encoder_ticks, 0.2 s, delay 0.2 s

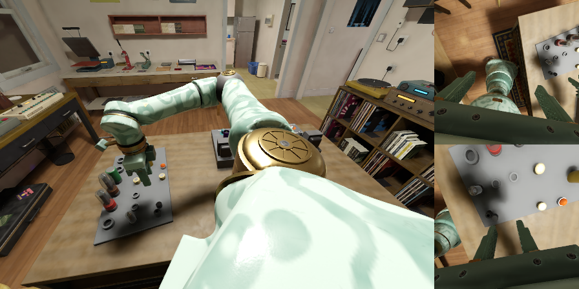R joints 100 70 -100 120 -123 102 -13, 388 -319 150, 0 -1 -100, 52 -85 1, 36. L joints 135 10 -104 86 164 -107 104, 409 13 376, 0 0 -100, 0 -100 0, 110. Torso joints 379. Base. Head -72 39. Camera 74 -73 548, 24 -74 -63, -95 -31 0
3181,2845,912,3414,645,3211,1896,36,3588,2164,861,3032,3910,833,3234,110,379,0,0,2048,1229,2492

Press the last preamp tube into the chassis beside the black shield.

3124,2675,910,3373,634,3147,2064,36,3588,2164,862,3032,3909,835,3234,110,379,0,0,2048,1229,2492
